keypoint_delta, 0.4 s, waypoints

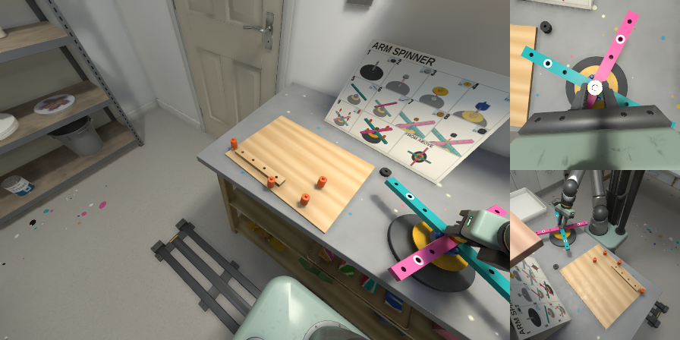R 422 386 135, 26 88 38, 83 0 -56, 26. Base. Camera 491, 0 78 62, 100 0 0

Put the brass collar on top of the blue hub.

R501501500487499509513499491 B500500500
